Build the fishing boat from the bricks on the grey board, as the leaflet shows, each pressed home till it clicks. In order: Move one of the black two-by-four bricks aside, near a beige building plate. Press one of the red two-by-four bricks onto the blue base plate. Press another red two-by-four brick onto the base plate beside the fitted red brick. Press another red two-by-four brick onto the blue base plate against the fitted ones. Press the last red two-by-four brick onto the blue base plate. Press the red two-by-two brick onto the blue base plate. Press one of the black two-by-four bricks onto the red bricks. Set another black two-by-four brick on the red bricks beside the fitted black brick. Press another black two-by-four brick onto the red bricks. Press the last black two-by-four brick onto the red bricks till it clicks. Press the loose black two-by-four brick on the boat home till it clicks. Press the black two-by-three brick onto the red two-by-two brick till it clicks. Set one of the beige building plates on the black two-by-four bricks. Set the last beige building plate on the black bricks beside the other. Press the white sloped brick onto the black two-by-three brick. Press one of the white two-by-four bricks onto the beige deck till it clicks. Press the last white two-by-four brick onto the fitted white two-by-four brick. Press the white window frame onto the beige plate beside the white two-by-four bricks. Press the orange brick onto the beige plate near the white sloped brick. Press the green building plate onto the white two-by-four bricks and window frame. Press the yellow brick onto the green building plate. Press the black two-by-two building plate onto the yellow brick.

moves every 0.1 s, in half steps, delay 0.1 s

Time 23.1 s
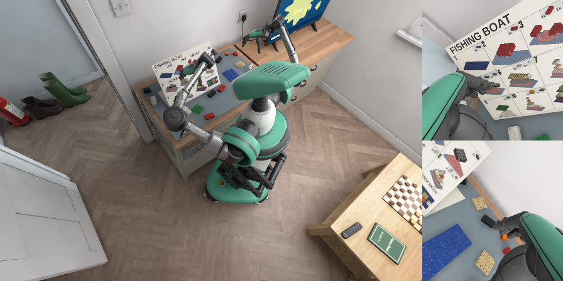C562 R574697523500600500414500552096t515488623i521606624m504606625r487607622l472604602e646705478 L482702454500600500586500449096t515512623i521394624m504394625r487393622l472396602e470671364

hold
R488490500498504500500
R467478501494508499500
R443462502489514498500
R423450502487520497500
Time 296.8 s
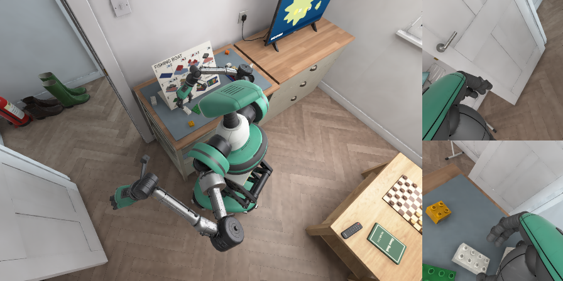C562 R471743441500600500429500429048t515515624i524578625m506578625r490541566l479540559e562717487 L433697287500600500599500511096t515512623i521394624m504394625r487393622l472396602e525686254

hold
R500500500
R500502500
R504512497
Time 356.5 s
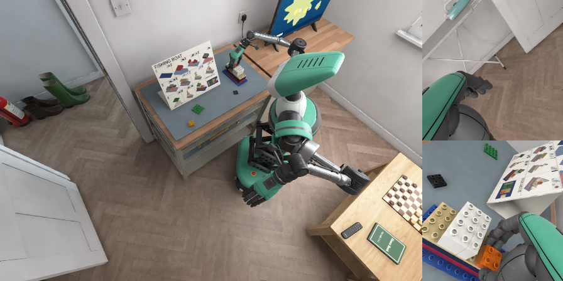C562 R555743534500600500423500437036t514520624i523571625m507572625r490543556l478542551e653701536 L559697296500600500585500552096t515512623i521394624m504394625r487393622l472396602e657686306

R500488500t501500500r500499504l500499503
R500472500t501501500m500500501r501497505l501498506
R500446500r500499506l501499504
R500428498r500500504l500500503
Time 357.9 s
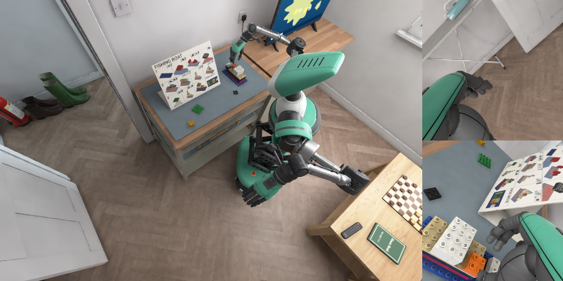C562 R555730534500600500423500437045t515512626i522584628m503560617r490540566l478539559e651701537 L559697296500600500585500552096t515512623i521394624m504394625r487393622l472396602e657686306

Rt500476497i494522496m503485462
Ri495511496m502495477
Rm500497490
Rm500499494
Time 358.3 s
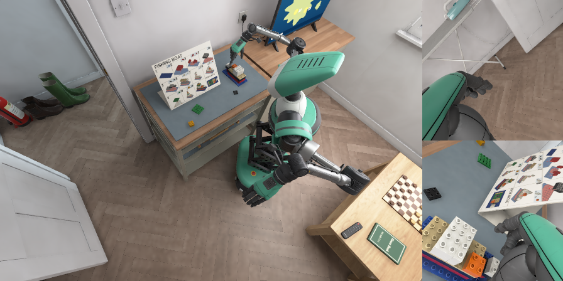C562 R555730534500600500423500437069t515489623i515602625m507543579r490540566l478539559e651701537 L559697296500600500585500552096t515512623i521394624m504394625r487393622l472396602e657686306

hold
R492500489500498500500t501504501i500495500
R477500470500496500500t500510501i500490500
R458498443500494500500t500513501i500491500
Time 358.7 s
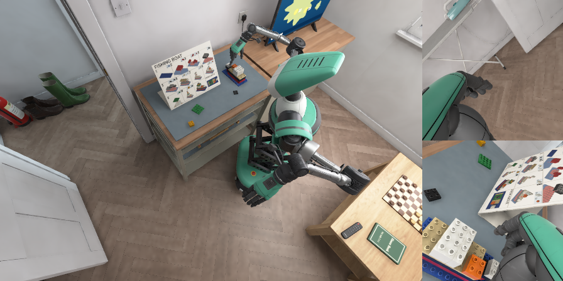C562 R553730531500600500424500436061t515493624i515595627m507543575r490540566l478539559e650700538 L559697296500600500585500552096t515512623i521394624m504394625r487393622l472396602e657686306

R439498421500492500500t500511499i500495498
R427500405500492500500t500510493i500493490
R419500396500490500500t500511486i500491486
R418500390498488502500t501513495i500493500m500500499
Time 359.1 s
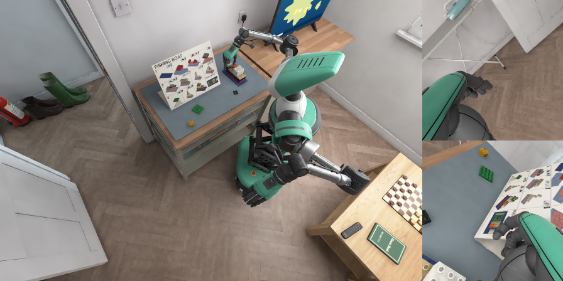C562 R538730512501600500428501431039t515509618i515582617m507543575r490540566l478539559e634699541 L559697296500600500585500552096t515512623i521394624m504394625r487393622l472396602e657686306

R416498389498488502500t500499500i500501499e393494506
R416502389500490502500t500500496i500500495e384490493
R416506389500490502500t500507496i501491496m500500499r500501499l501500499e387490485
R418516388500490500500t500499498i500501498m500500501r500501500l501500500e386494475
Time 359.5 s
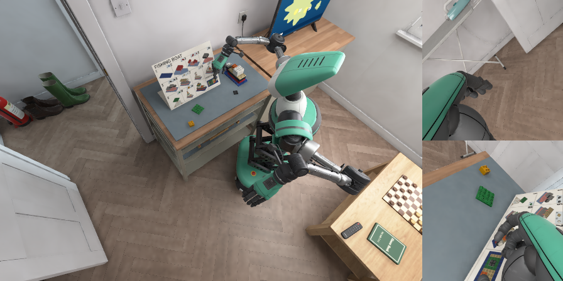C562 R521731487501600500434500425032t515515613i515579614m507543574r490540566l479539559e610698540 L559697296500600500585500552096t515512623i521394624m504394625r487393622l472396602e657685306

R416524391500490502500t499500500i500499499m500500501e388496464
R416532393500490502500t500507499i501492497m500500498r500500498l500501499
R419536394498488502500t500500498i500502500m499500500r500499500l500500501
R424536397498488502500t501504499i501497499m500500498r500500499l500500499
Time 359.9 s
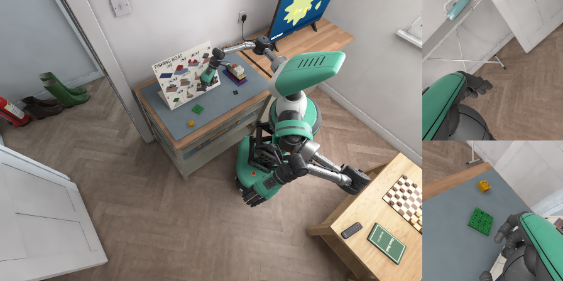C562 R503737464501600500441500419025t515519613i516574613m506543573r490540565l479539559e585698530 L559697296500600500585500552096t515512623i521394624m504394625r487393622l472396602e657685306

R427536405500490502500t500494497i499507498m500500501r500500501l500500501e412508430
R439536423500492502500t500500499i500500499m501500500l500500499e432506439
R459536449500494502500t499495499i499505499m500500501l500500501
R479530476m500500501
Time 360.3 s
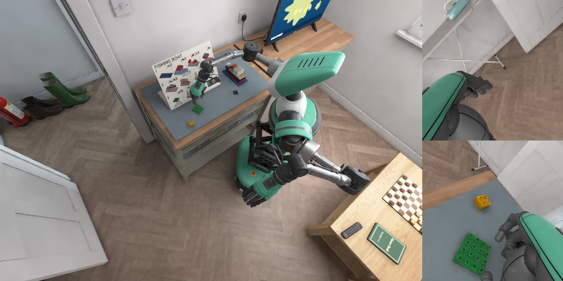C562 R491745446501600500446501416030t515516611i515579612m507543573r490540566l479539559e570700517 L559697296500600500585500552096t515512623i521394624m504394625r487393622l472396602e657685306

R492514493t500497499i500502499
hold
hold
hold
